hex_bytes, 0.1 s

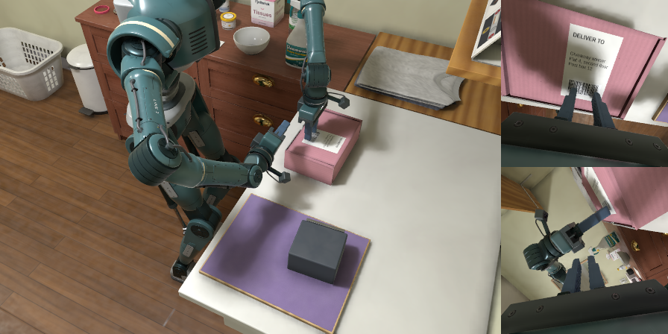R 82 856 957, 48 1 87, -31 94 16, 14. L 170 936 1024, 0 100 0, -48 0 -88, 28. Base. Camera 1027, -1 73 69, 100 1 0

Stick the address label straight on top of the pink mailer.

800800800800800800DF68307FB767800800800BDB800800800
